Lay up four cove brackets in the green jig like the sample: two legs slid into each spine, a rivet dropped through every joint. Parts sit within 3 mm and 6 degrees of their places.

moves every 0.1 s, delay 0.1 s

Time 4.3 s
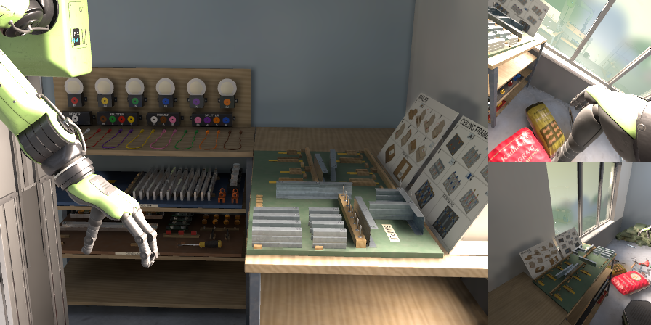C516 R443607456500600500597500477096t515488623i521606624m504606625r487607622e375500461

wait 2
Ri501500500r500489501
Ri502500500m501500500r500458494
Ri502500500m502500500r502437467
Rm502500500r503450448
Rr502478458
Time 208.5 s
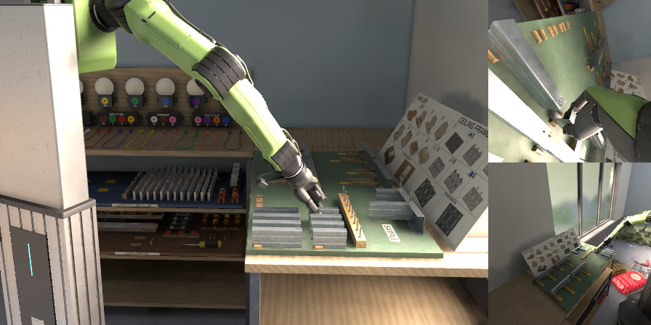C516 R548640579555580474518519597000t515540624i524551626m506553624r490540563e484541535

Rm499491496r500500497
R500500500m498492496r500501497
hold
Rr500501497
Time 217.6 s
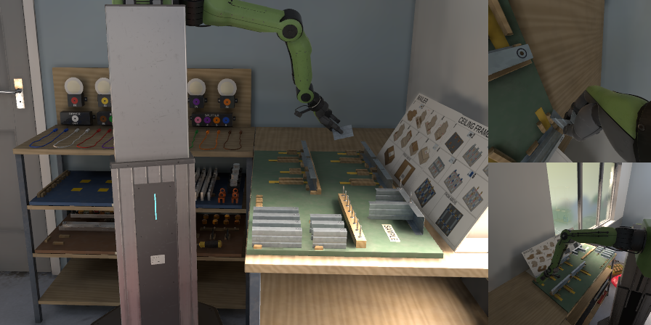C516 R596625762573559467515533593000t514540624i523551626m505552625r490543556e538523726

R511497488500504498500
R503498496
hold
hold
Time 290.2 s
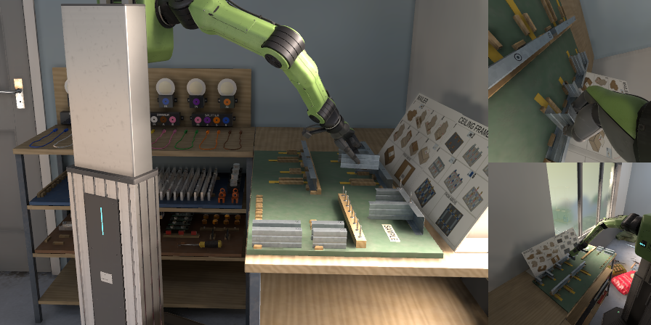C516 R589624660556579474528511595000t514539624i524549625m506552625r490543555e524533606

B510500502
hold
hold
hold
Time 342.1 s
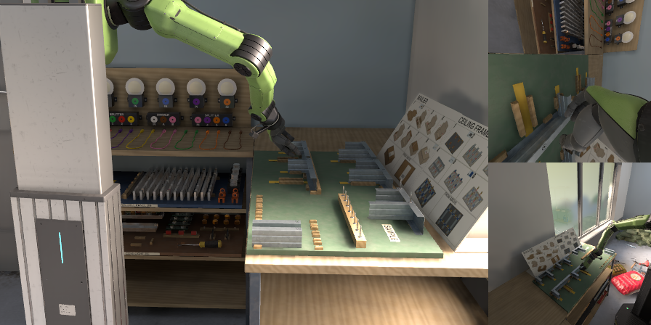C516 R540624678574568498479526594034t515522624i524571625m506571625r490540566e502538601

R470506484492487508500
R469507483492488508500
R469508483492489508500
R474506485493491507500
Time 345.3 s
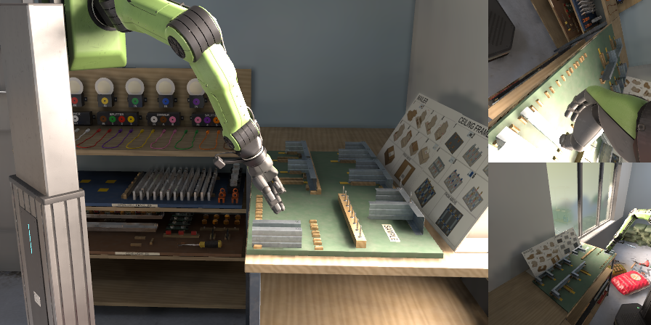C516 R518629563547580462515535592034t515522624i524571625m506571625r490540566e471521527

B500500484
hold
hold
B500500500
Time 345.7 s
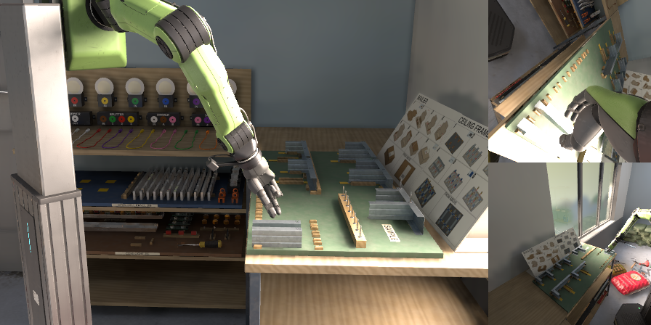C516 R515629558545580460519535592034t515522624i524571625m506571625r490540566e466521523

hold
hold
hold
hold
R499500501501499501500t500503500i500497500m500497500
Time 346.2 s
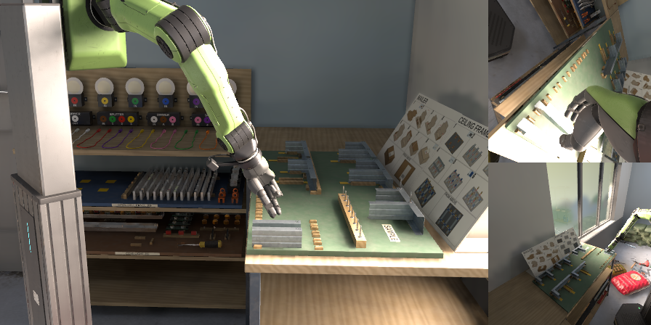C516 R515629558545580460519535592034t515522624i524571625m506571625r490540566e466520523

R499501502503499502500t501505499m500498499
R499503502505499502500t500502500i500498500m500498500
R499505501507498502500t501506499i500497499m500497499
R498508500508498498500t500499501i500501500m500500501
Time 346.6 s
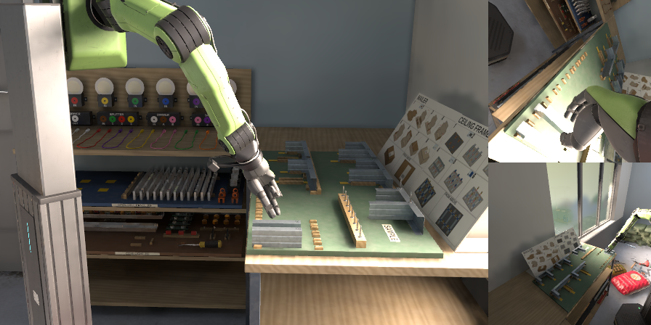C516 R515630559544583465516531594028t515526624i524568625m506569625r490540566e466521522

R498513499507499494500t500505499i500497499m500498499r500500499
R498515499505500492500t500498501i500501501m500501501r500500501
R498515500503500492500
R499513501502500493500t500497501r500500501
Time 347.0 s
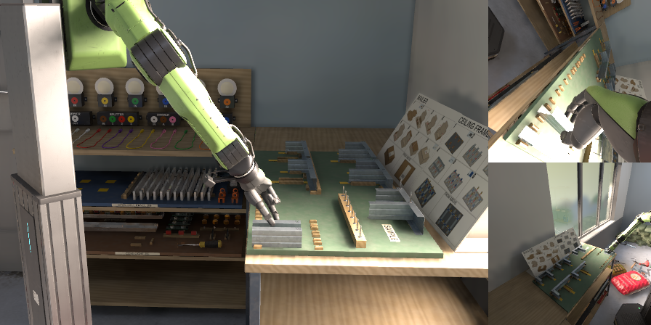C516 R515636559551582473517521596025t515528624i524567625m506568625r490540566e454532519

R500510501501500495500
R500506501
hold
hold
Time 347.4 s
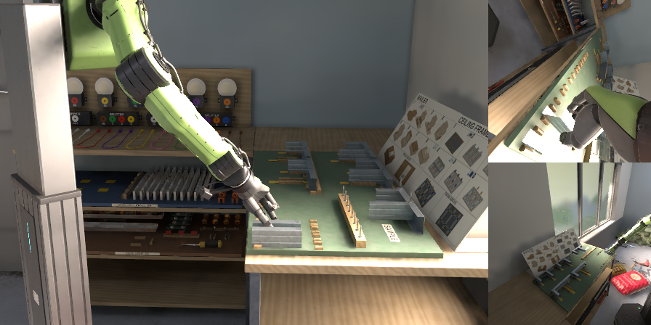C516 R515639559556579474518518597027t515526625i524568626m506568626r490540566e446541520

hold
hold
R500500499t500505500i500494500m500495500
Rt500506500
R500501498t500506500i500493500m500494500
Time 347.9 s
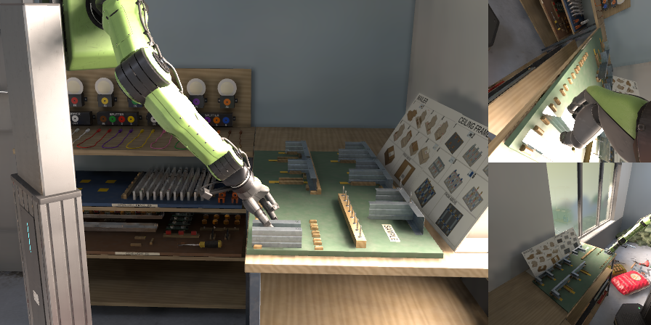C516 R515639559556579474518518597022t515528625i524565626m506566626r490540566e446541520

R500501498t500505500i500493500m500494500
R500501498t500505500i500493500m500494500
R500501498t500505500i500493500m500494500
R499501498t500506499i500493499m500494499
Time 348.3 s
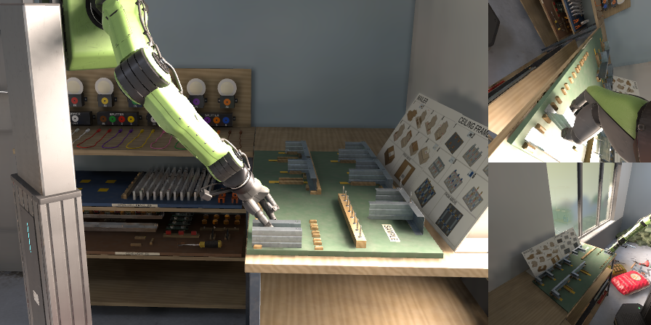C516 R515640558556579474518518597008t515534625i524557626m506558626r490540566e446541520

Rt500506499m500494499
R500500499t500505500m500495500
Rt500504499i499497499m500499500r500500499
Rt501512495i498493497m499496497r500500497
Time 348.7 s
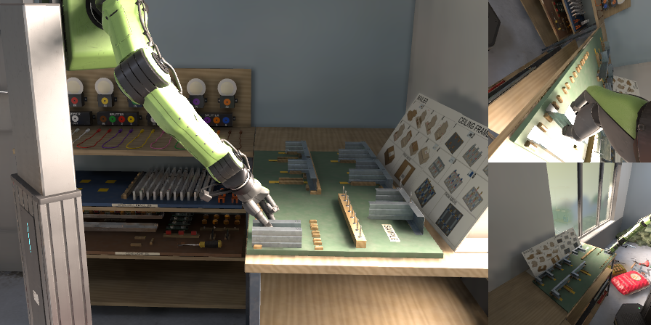C516 R515640557556579474518518597000t515538625i524552626m506553626r490540566e446541520

Rt502520491i497489496m499493495
Rm499492495r500500497
Rt503519492i497489496r500500497
Rr500500497
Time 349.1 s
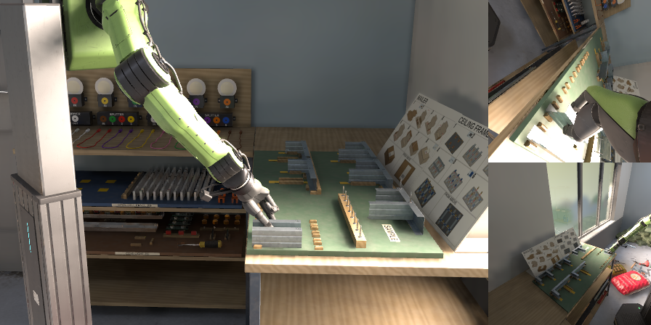C516 R515640558556579474518518597000t515540624i524551625m506552624r490540563e446541520

Rr500500497
Rt503520492r500501497
hold
Rr500501497
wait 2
R500495500498499501500i496489495r500501499
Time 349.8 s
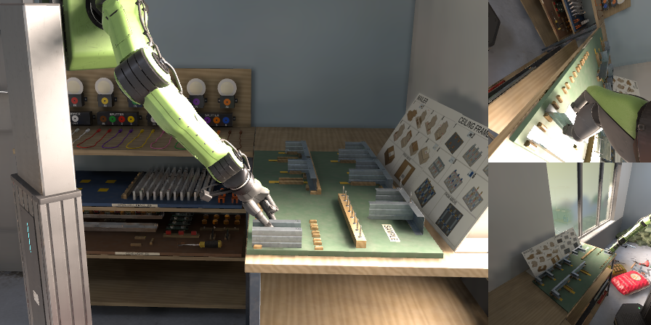C516 R515640558556579474518518597000t515540624i525551626m505552624r490541557e446541520

R500491501496499502500
R501488503494500502500
R501487503493501502500
R500488503493501502500
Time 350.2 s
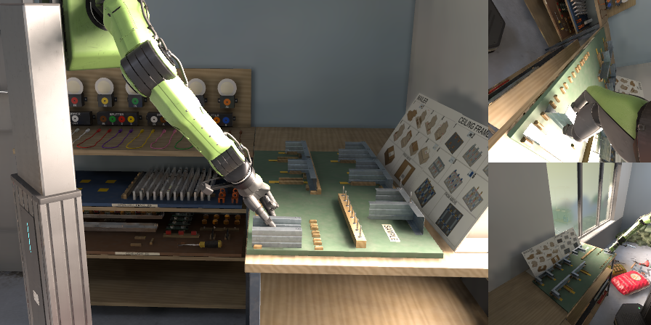C516 R515638558555579472517522596000t515539624i524550625m505552624r490542556e450536519

R499490503495500501500
R500494502497500501500
hold
hold
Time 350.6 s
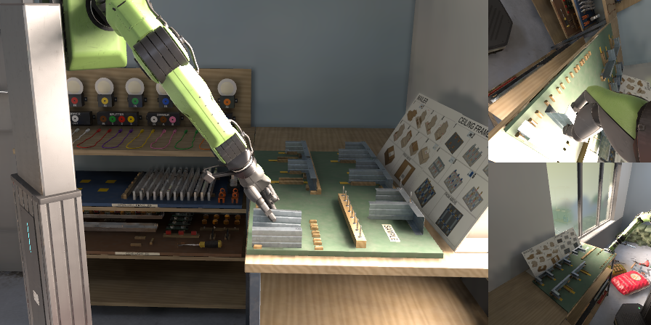C516 R515633559552577464517531593000t515539624i524550625m505552624r490542556e456530519

hold
hold
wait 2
R509498498500503497500
R520496496500506495500
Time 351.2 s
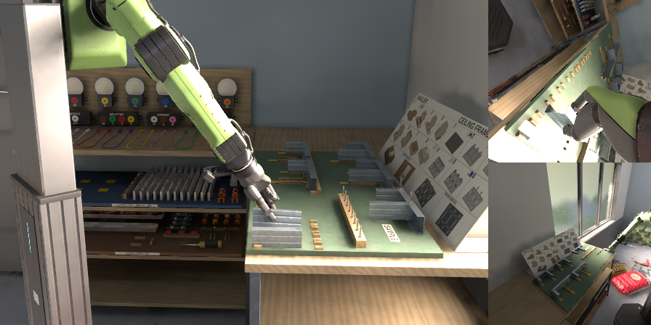C516 R515633558552577464518532593000t515539624i524550625m505552624r490542556e456530519

R530494494500510493500
R537493493500513491500m500494497r500501500
R540492492500515490500
R539492492500516491500
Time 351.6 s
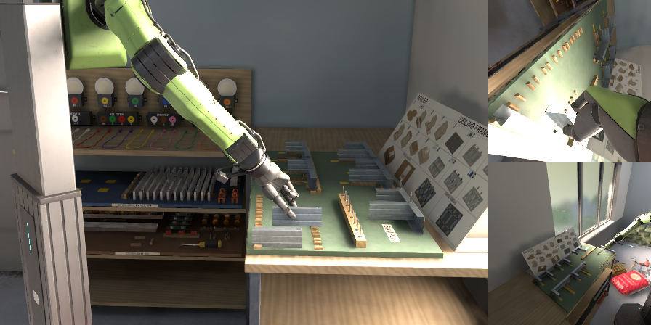C516 R529630555554571455536528589000t515539624i524550625m506552624r490543556e454536521

R537492493501516491500
R535493495502516492500
R533494497503517493500
R532494499504517494500
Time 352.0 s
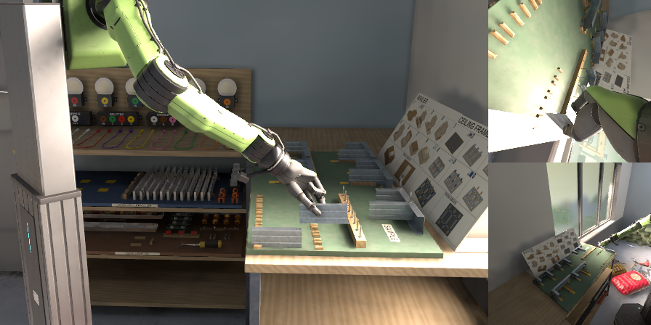C516 R544626551550566444560521577000t515539624i524550625m506552624r490543556e454546526

R530495501504517495500
R528496504505517496500
R526496509506517497500
R525497513507517498500
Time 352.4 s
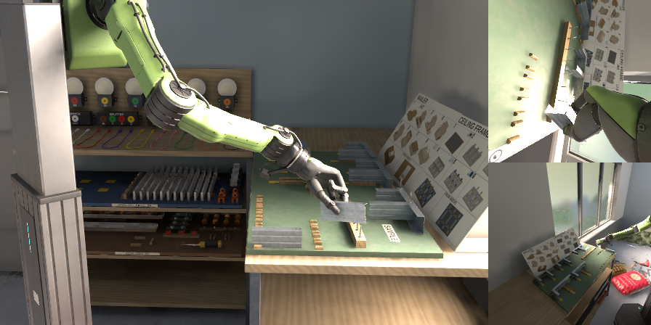C516 R556625551539567437579511560000t515539624i524550625m506552624r490543556e457558536

R523498519508516500500
R520498523508515501500
R516497522507511501500
R511497518505508501500
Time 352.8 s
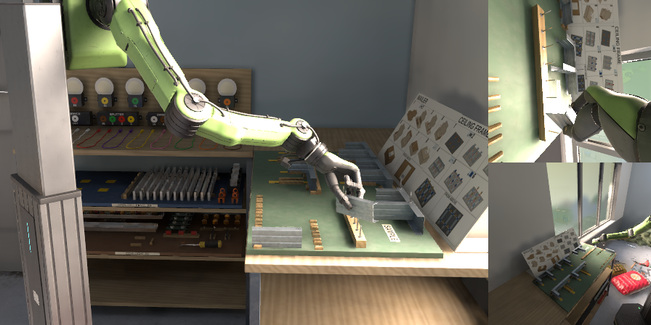C516 R565625560523575438591506541000t515539624i524550625m506552624r490543556e465566551

R505498510503504501500
hold
hold
R500499500
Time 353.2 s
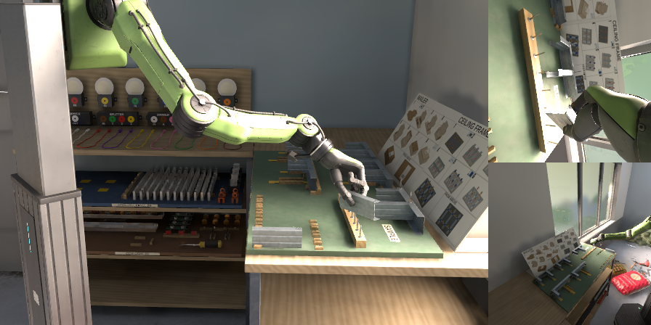C516 R567624563519578440593506537000t515539624i524550625m506552624r490543556e468568558

hold
B500500502
B500500509
B500500520
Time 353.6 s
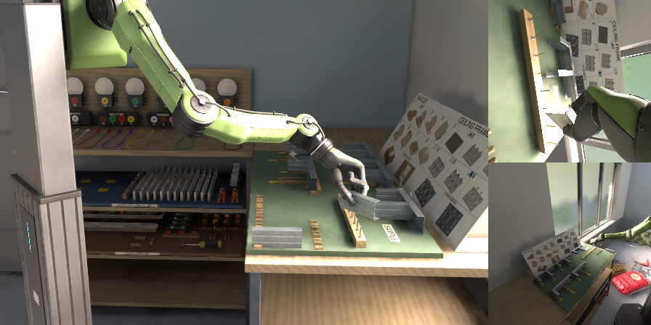C516 R567624564520578440593505537000t515539624i524550625m506552624r490543556e469568558

B500500531
R500499502 B500500540
B500500548
B500500556
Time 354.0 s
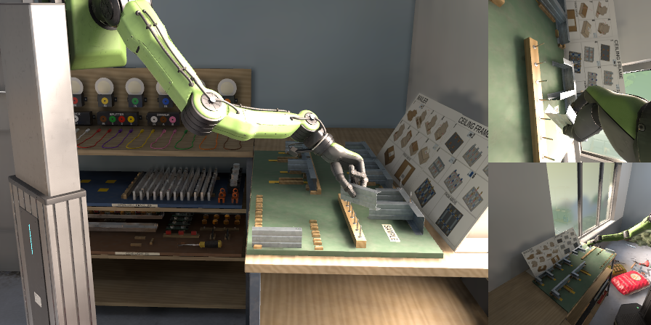C516 R571624583525578442589505546000t515539624i524550625m506552624r490543556e473568565

R500500501 B500500563
B500500569
B500500574
R499499501 B500500578
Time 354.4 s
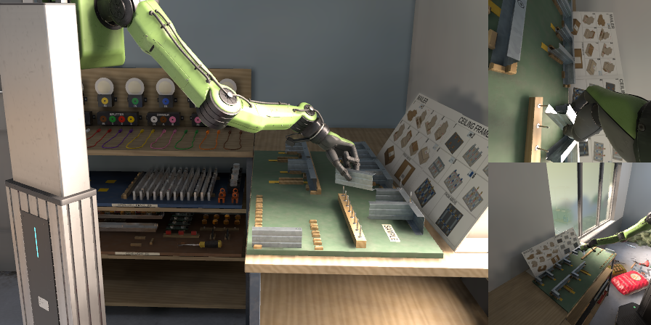C516 R575624615535578447580505560000t515539624i524550625m506552624r490543556e482568583

R499499501 B500500580
B500500581
B500500580
B500500578
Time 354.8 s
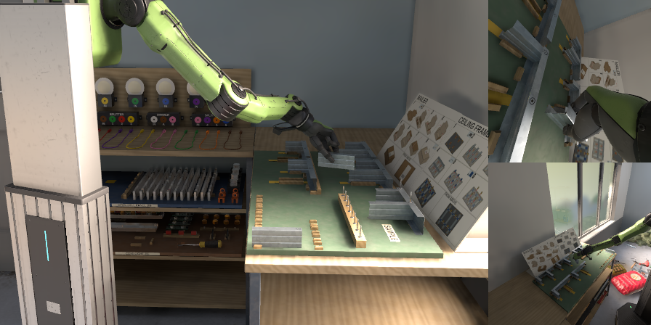C516 R568624666547578458561506579000t515539624i524550625m506552624r490543556e487568607

B500500574
B500500570
B500500565
B500500559
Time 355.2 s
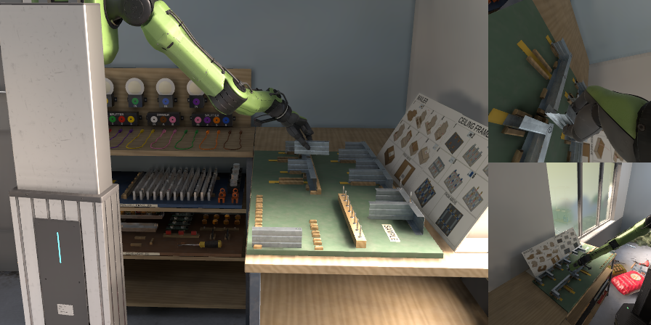C516 R553624706555578470542506591000t515540624i524550625m506552624r490543556e487568631

R500500499 B500500551
B500500542
B500500532
R500500499 B500500522
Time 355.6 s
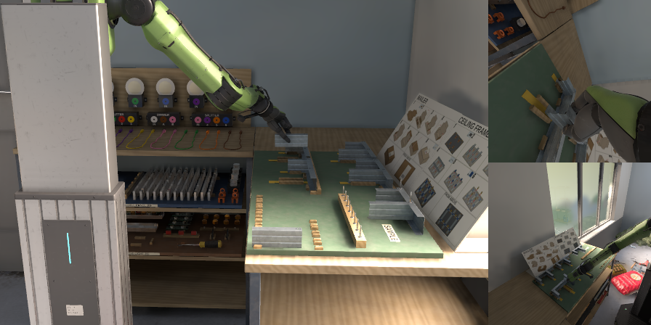C516 R539624730559578478528506596000t515540624i524550625m506552624r490543556e483568647

R501500499 B500500512
R501500499
hold
hold
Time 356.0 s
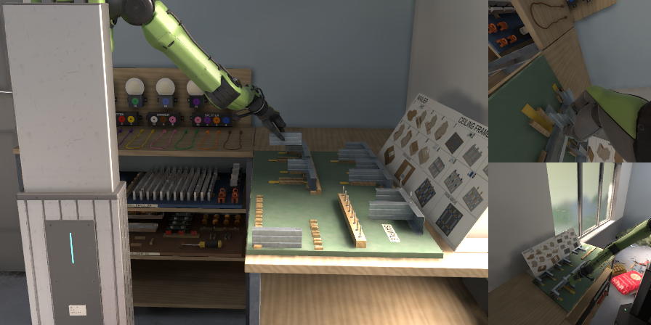C516 R535624734560578480525506597000t515539624i524550625m506552624r490543556e482568651

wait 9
R499499500
hold
hold
hold
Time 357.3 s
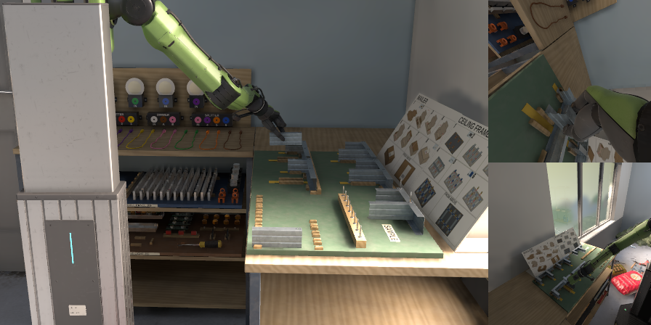C516 R535624734560578480525505597000t515539624i524550625m506552624r490543556e482568651

R500505501
R500511502500499501500
R500518502500499502500
R500523501499499502500
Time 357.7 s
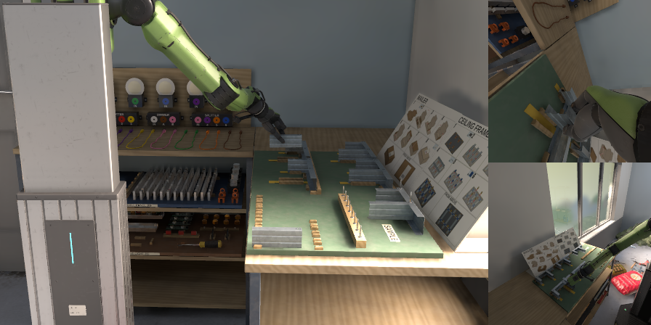C516 R535628735559578481524506597000t515540624i524550625m506552624r490543556e481568652

R500522500499499502500
R500519500499499502500
R500514500
R500510500
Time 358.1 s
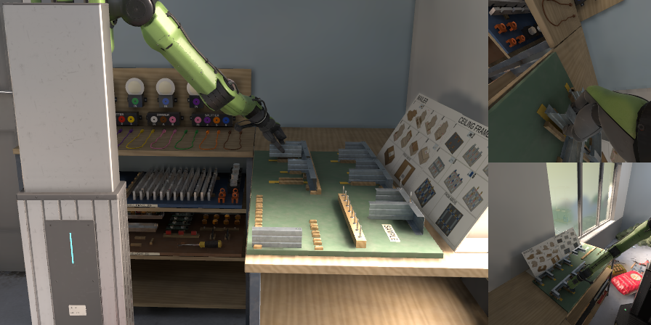C516 R536637735557580480523508597000t515539624i524550625m506552624r490543556e478570656

R500508500500499501500
R500507500
R500504500
hold
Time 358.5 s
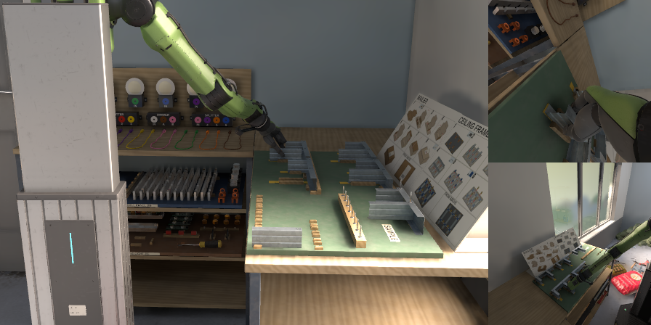C516 R536640735556580480522508597000t515539624i524550625m506552624r490543556e477571659

hold
hold
Rt504521491i497489495m500495498
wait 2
R502501500
R505501500
R508501500499501500500
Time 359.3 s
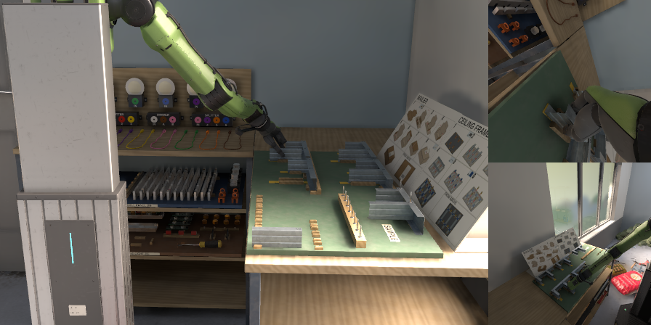C516 R536640735556580481522508597000t515539624i525550625m506552624r490543556e477570659

R509502500
R508502500500500499500
R508501500
R509501500
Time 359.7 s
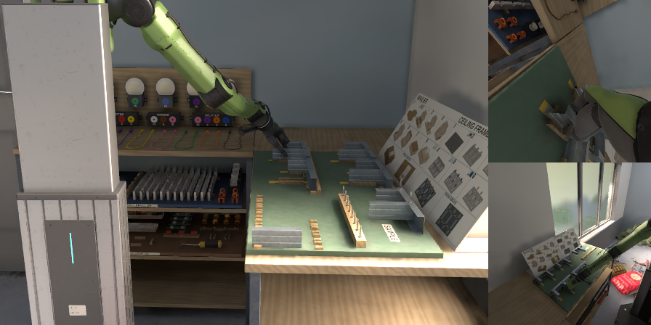C516 R539640734557580480523508597000t515539624i525549625m506552624r490543556e477569661

R508502500
R504501500500500500500t504521491i495488494
hold
hold
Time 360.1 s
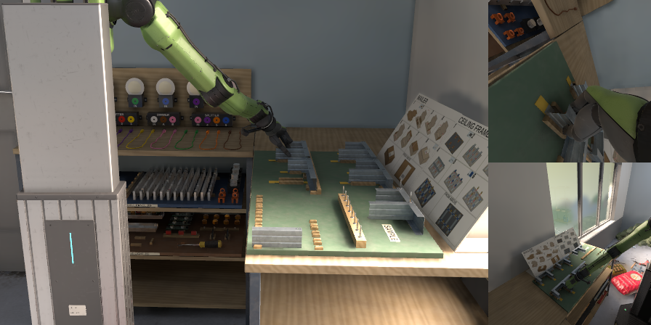C516 R542640734558579480523508597000t515539624i525549625m506552624r490543556e477568662

R501501500t505521491i497489495
hold
hold
hold
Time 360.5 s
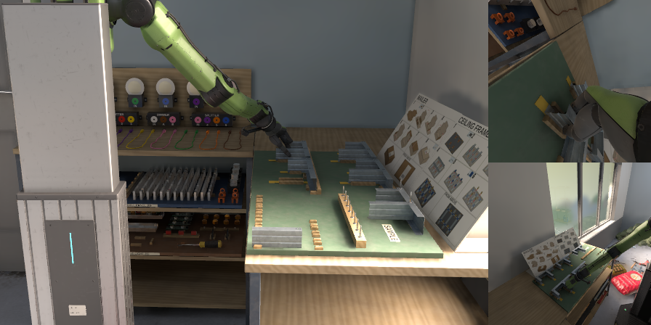C516 R542640734558579480523508597000t515539624i524550625m506552624r490543556e477568662

Rt502511497i497494498m500497499
R500501500t499500500i499500500m500499500
Rt500499500i500501500m500502500
R500500500t500498500i501503500m500503500
R500500501t501497499i501505500m500504500
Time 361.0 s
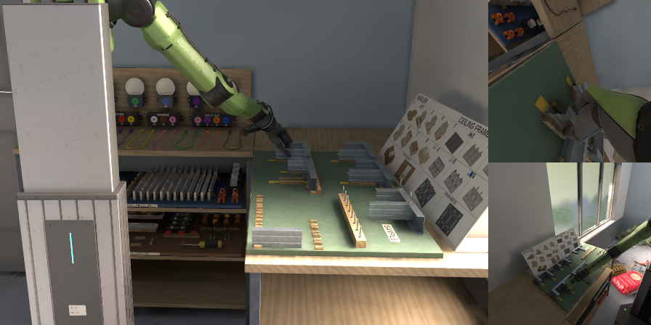C516 R542640734558579480523508597000t515537625i524551625m506552625r490543556e477568662

Rt501493500i501511500m500508501r500499502
R499499502t500485500i501517500m500515500r500498506
R499499502t500489500i500515500m500514500r500497507
R500499502m500509500r500498506
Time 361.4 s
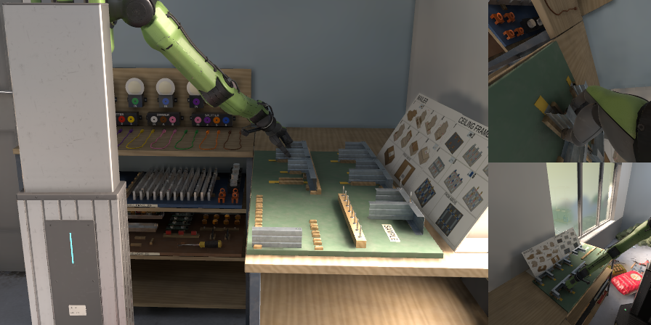C516 R542640735558579480523508597017t515530624i525561625m506562625r490542558e477568663

R500500503i499508501r500499504
R500500503i499505501r500500503
R500499502i499502500
R500498501i500499500
